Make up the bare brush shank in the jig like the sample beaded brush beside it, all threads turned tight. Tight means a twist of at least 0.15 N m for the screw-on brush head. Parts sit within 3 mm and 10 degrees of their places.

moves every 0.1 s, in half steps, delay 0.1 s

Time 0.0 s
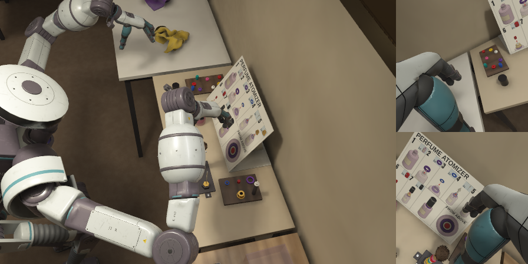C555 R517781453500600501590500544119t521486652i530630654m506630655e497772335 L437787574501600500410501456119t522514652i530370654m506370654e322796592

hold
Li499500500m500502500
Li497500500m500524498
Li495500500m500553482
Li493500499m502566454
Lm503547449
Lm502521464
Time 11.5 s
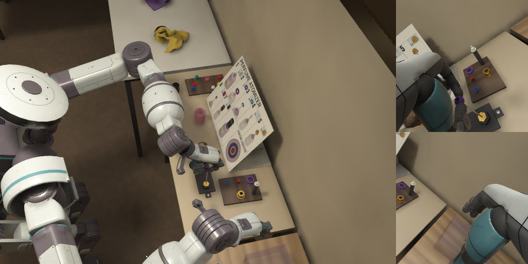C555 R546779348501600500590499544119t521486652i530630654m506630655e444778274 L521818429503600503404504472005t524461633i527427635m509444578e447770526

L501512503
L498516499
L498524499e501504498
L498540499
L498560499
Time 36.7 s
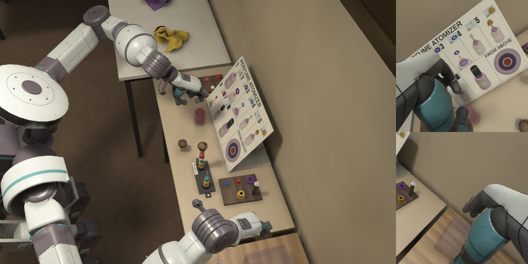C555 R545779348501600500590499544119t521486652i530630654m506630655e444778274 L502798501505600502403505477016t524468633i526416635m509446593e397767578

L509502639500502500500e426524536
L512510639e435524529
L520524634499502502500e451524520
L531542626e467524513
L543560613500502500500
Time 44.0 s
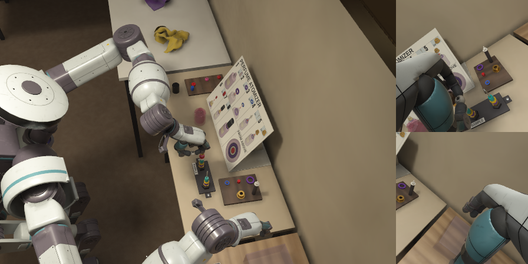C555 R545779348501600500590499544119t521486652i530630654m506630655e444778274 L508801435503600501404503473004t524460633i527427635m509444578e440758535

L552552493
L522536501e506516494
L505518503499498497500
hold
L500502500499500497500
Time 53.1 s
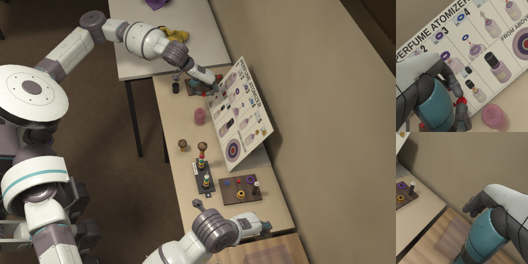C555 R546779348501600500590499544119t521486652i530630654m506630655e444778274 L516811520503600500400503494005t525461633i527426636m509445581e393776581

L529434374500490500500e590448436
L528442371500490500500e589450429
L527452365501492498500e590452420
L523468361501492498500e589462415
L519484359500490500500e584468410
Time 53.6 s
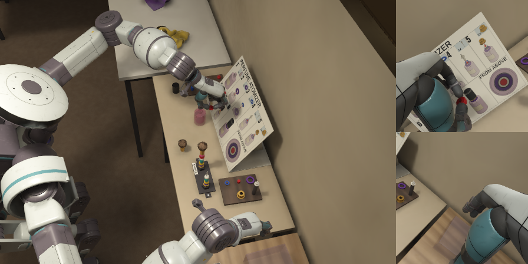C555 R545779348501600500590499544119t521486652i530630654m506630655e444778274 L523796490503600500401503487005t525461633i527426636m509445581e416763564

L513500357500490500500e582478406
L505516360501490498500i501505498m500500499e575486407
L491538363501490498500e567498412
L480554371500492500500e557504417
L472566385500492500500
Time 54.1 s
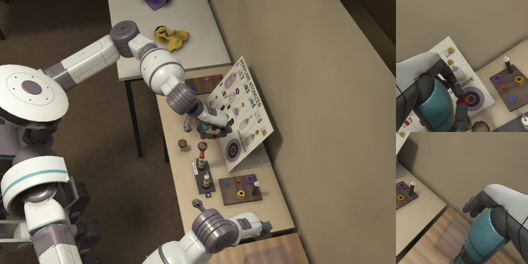C555 R545779348501600500590499544119t521486652i530630654m506630655e444778274 L526796450503600501403503477005t525461634i527427636m509445581e436758541

L472568412500492500500
L481562450
L491544479
L498522496
hold
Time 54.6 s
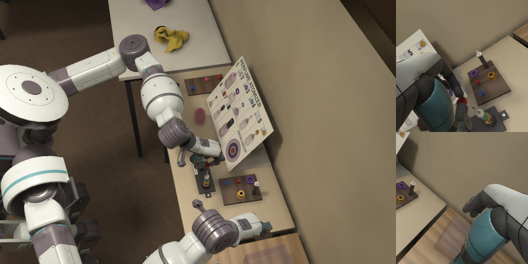C555 R546779348501600500590499544119t521486652i530630654m506630655e444778274 L521811431503600502404503472005t525461634i527427636m509445580e445763528

hold
hold
L501504498500500493500e498498503
L499510497502500485500e496496507
L496518495503500474500e497500505
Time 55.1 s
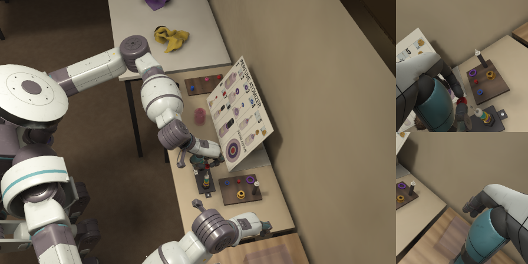C555 R545779348501600500590499544119t521486652i530630654m506630655e444778274 L521812431504600501404505472005t525461634i527427636m509445580e445764528

L493522492505500468500
L493522492503500471500
L497516494503500479500
L503512499
L504514505
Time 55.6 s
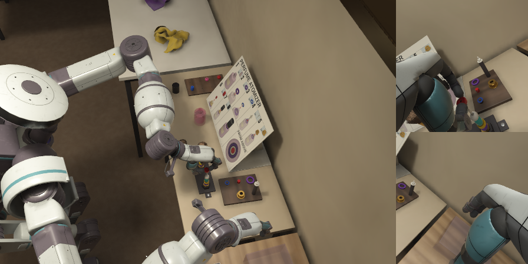C555 R545779348501600500590499544119t521486652i530630654m506630655e444778274 L521817429527596504408527473005t525461634i527427636m509445580e445765529

L505512507
L505512507
L503512502
L499514497
L498520496e502502497
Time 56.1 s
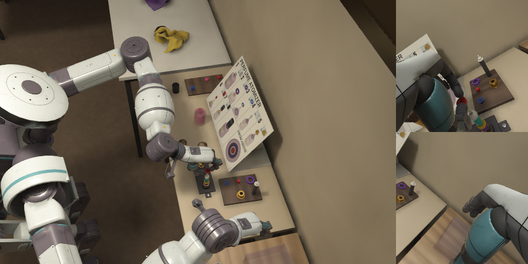C555 R545779348501600500590499544119t521486652i530630654m506630655e444778274 L522820431528596505408528473005t525461634i527427636m509445580e445767530

L498526499t500498499i500503498
L498528499t500499500i500501499
L498528499t500501500i500499500
L498518499
Lt500501500i500499500
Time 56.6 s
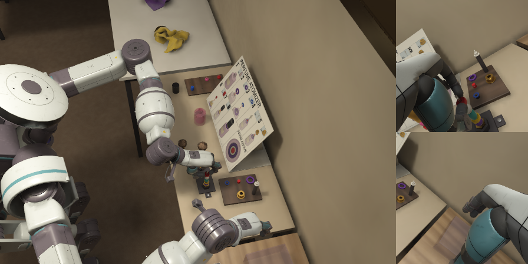C555 R545779348501600500590499544119t521486652i530630654m506630655e444778274 L521826430528596505408528473006t525462634i527426636m509445580e445770530

Lt500502500i500499500
Lt500503500i500495500m500501504
Lt500506500i499492499m500500507
Li498492499m500501509
Lt499503500m500500507
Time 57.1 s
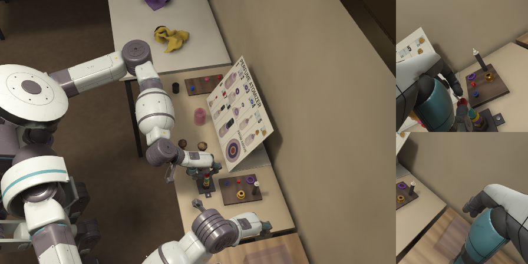C555 R545779348501600500590499544119t521486652i530630654m506630655e444778274 L521827430528596505408528473011t525465634i527421636m509446584e445771530

L500496500t499500500m500500505
L502480501
L499456502e495476504
L484424504500502500500m500500501e488452509
L461400507500506500500e477442524
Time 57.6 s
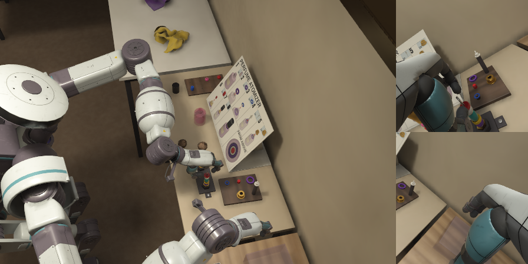C555 R546779348501600500590499544119t521486652i530630654m506630655e444778274 L521823430528596505408528473016t524467634i525416635m509446592e445769530

Re500500500 L429400519500510504500e462442545
Re502502501 L406418538499514506500e447454568
L413440574499516509500e424470599
L435456608499516509500e406492619
Re502500501 L463476631499516509500e391510624
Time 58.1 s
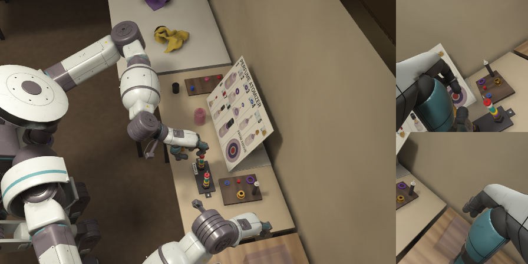C555 R545779348501600501590499544119t521486652i530630654m506630655e444778274 L504801438526597502405526482016t524467634i525416635m509446593e434756544

L483490641499514509500e386520617
L495502645499514509500e382532608
L503502643499514506500e383534594
L505512644499514506500e387538580
L510518642500514507500e394536568
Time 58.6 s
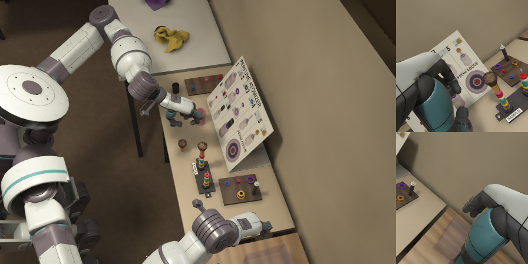C555 R546779348501600500590499544119t521486652i530630654m506630655e444778274 L499798473520598499402520494016t524467634i525416635m509446593e405762572

L516526641501514505500e404536553
L520536637501514505500e419534541
L527540633501512505500e430534533
L530546633501512505500e448534523
L532546629501514505500e458530517
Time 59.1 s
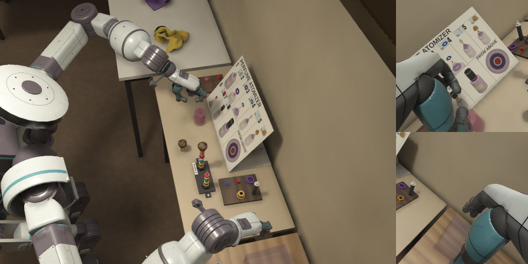C555 R545779348501600500590499544119t521486652i530630654m506630655e444778274 L503805508514599498401514507016t524467634i525416635m509446593e382771586

L532552629501514505500e467530513
L532552629501514505500e476530509
L532552629502514504500e488528505
L533550630502512504500e499528502
L532550629502512504500e505528499
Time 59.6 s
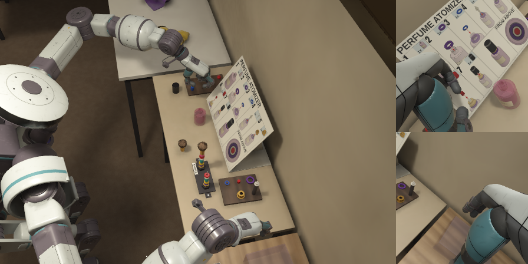C555 R546778348501600500590499544119t521486652i530630654m506630655e444778274 L510818542509600497402509520016t524467634i525416635m509446593e374778589

L533552627501514505500e517530494
L534548626502514504500e527528490
L526562610504512505500e532532489
L522566589503510502500e532530489
L515562555503506502500
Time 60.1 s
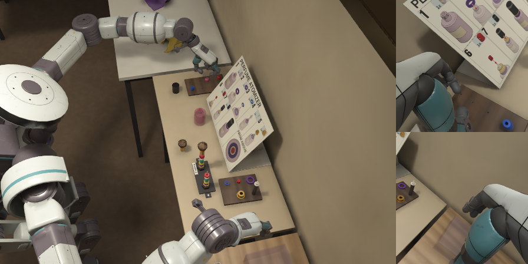C555 R545779348501600500590499544119t521486652i530630654m506630655e444778274 L518832574504600497405505531016t524467634i525416635m509446593e380786587

L507552525
L501528505
hold
hold
hold
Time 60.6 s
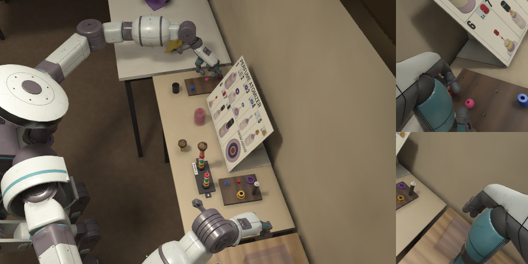C555 R545779348501600500590499544119t521486652i530630654m506630655e444778274 L520842582503600499406504533016t524467634i525416635m509446593e383791585

L498514492
L498528487t500498500i500502500
L497538489t500495500i500505500
L499534497i501505500
L500524500i501505500
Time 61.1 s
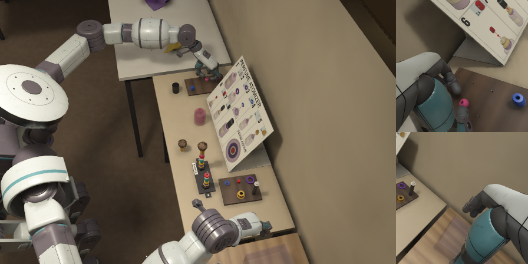C555 R545779348501600500590499544119t521486652i530630654m506630655e444778274 L520847580503600499406503533013t524466634i526418635m509446593e382793586

Li501505500
Lt500499500i500505500
Lt500498500i500505500
Lt500497500i500505500
Lt500499499i500501499
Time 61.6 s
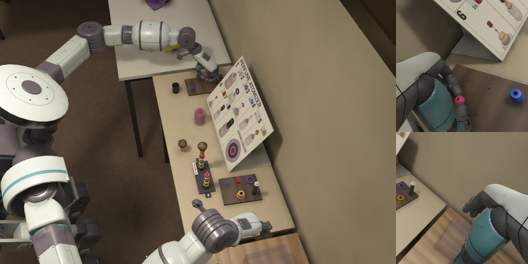C555 R545779348501600500590499544119t521486652i530630654m506630655e444778274 L520850580503600499406503533006t524462634i527426635m509446593e382794585

Lt501496498i501503498m500500497
Lt501493496i501506496m500501496
L500498500
L500480500t501492497i502508497m500500496
L498460496m500500496e498476503
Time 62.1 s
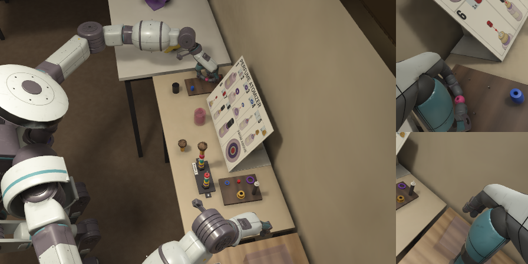C555 R546779348501600500590499544119t521486652i530630654m506630655e444778274 L520850580503600499406503533003t524460632i527427635m509447589e382794585

L496434479500496500500i501508497m500500496e494464506
L491418456500492500500m500500496e486458508
L486408427500490500500e479454509
L483408409500488500500m500500496e487450506
L482408399500488500500e494450503
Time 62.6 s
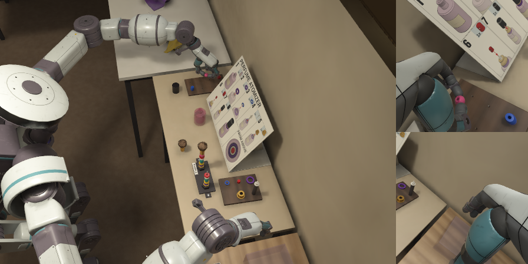C555 R546779348501600500590499544119t521486652i530630654m506630655e444778274 L518833572504600499404504529003t524460633i527428635m509446583e379786587

L482408399500488500500e496450500
L481406401500488500500m500499498
L482406399499486502500
L482416395499486502500
Re500502500 L488422389499486502500m500499499e528448484
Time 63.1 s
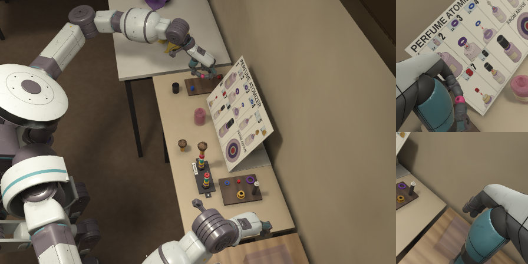C555 R545779348501600500590499544119t521486652i530630654m506630655e444778274 L513809546504600500402504518003t524460633i527428635m509446579e379773587

L490436381500486500500e534448481
L491448375500486500500e546450473
L494464367499488502500e556456468
L495476365499488502500e563462463
L498488363500486500500e574462452
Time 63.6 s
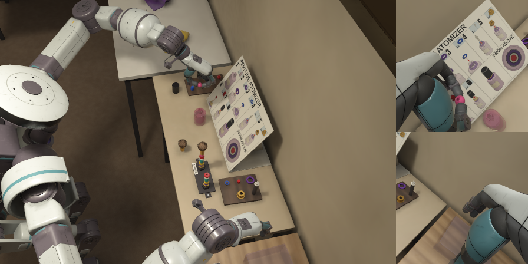C555 R545779348501600500590499544119t521486652i530630654m506630655e444778274 L510794515504600500400504505004t524460633i527428635m509445578e389761581

L501496362500486500500e576466449
L501502362500486500500e581466440
L501500362500488500500e585464429
L501500362500488500500e586468423
L501502362500488500500e586470416
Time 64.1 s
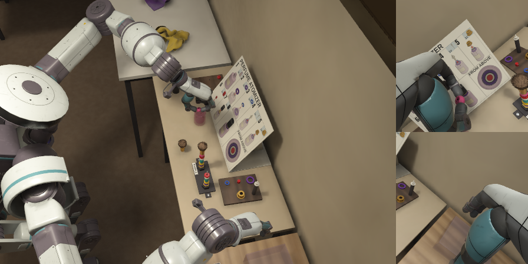C555 R546779348501600500590499544119t521486652i530630654m506630655e444778274 L511792479504600500400504493004t524460633i527428635m509445578e409751567

L503502363500488500500e584468407
L506506365500488500500e581470399
L514520367500486500500e581480392
L526538379501484498500
L540564410501484498500
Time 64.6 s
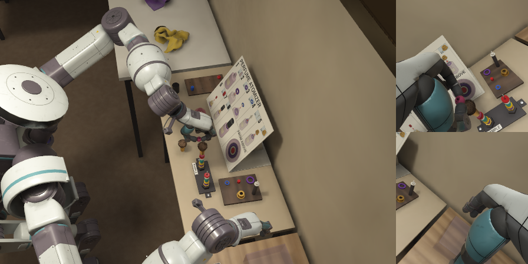C555 R545779348501600500590499544119t521486652i530630654m506630655e444778274 L512794444503600500402503481004t524460633i527428635m509445578e431744542

L549582447501486498500e552534433
L537578480498492499500e532536465
L517556494
L503530502
hold
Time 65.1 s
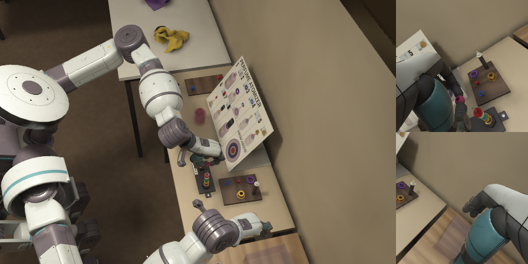C555 R546779348501600500590499544119t521486652i530630654m506630655e444778274 L521811431503600501404503472004t524460633i527428635m509445578e443751527

hold
hold
L499510497503500499500
L498520492
L497526489
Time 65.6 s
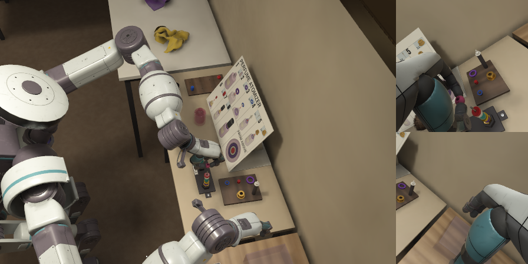C555 R545779348501600500590499544119t521486652i530630654m506630655e444778274 L521813431504600501404504472004t524460633i527428635m509445578e443752527

L498524492501500498500
L499520497
L503516502
L506514506
L505512507
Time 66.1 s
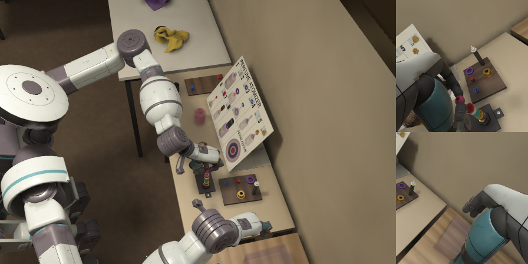C555 R545779348501600500590499544119t521486652i530630654m506630655e444778274 L521818429505600502404505472004t524460633i527428635m509445578e444755526

L502512504
L498514499t501494498i501506497e501500498
L498522496t500498499i500502499
L498526496t500501500i500499500
L498522499
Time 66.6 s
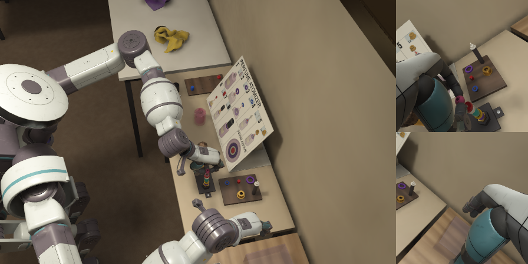C555 R546778348501600500590499544119t521486652i530630654m506630655e444778274 L521822430505600502404505472004t524461633i527427635m509445578e445756526

Lt500501500i500499500
Lt500501500
Lt500503500i499497500
Lt500507500i499491499m500501504
Lm500501507
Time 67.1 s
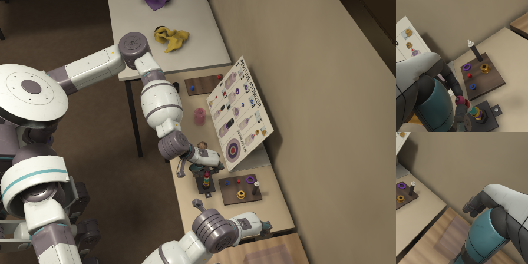C555 R545779348501600500590499544119t521486652i530630654m506630655e444778274 L521825430505600502404505472008t524463633i526425635m509445578e445758526

Lt500503500i499494500m500499509
Li500498501m500500505
Lt501502504i499494508m499501509
Lt500516517i501479518m498497530
Lt499533520i505464518m498470556
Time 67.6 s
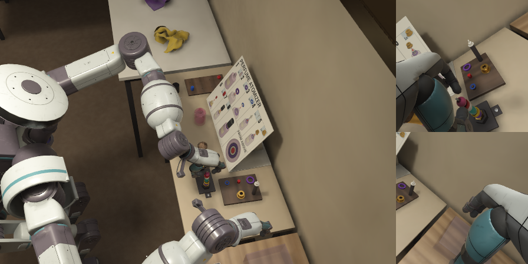C555 R546779348501600500590499544119t521486652i530630654m506630655e444778273 L521825430505600502404505472018t524469634i525415638m509446589e445758526

Lt500535514i508464509m501431557
Lt498528502m502435533
Lt498514498i504491498m502459510
Lt498507498m501482500
hold
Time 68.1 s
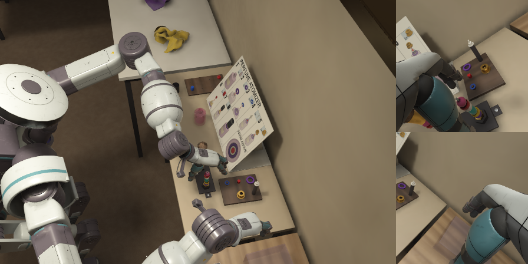C555 R546779348501600500590499544119t521486652i530630654m506630655e444778273 L521825430505600502404505472115t523511653i533372654m509379655e445758526

Lm500495499
hold
hold
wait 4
L500488500t500493501i500502500m500502500
L500470500t500490501i500505500m500506500
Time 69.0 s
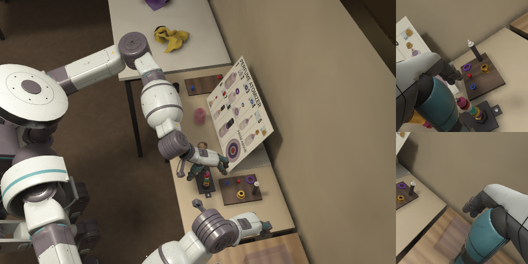C555 R546779348501600500590499544119t521486652i530630654m506630655e444778273 L521825430505600502404505472119t522514652i533372654m509370654e445758526

L497446501t500488501i500508500m500509500e492466498
L488432500t500489500i501506498m500510500
L458432505502504501500t499489500i501504498m500510500
L427444511501508503500t499489500i500504499m500511500
L405462517499510502500t500489500i500507500m500511500e462470550
